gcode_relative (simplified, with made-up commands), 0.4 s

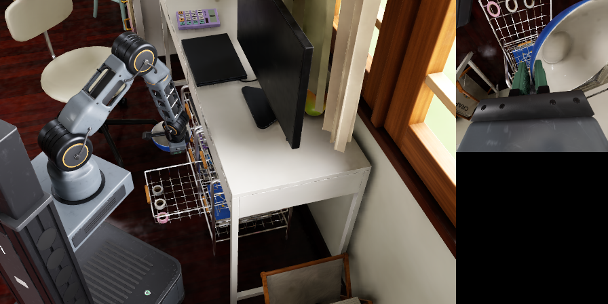R 450 -68 626, 20 24 -95, 68 67 31, 13. Camera -553 -879 1911, 60 35 -71, 50 -86 0

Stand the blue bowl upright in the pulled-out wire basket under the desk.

G91 G1 X0.1 Y-0.2 Z-39.0 A0.0 B0.0 C0.0 S0.4
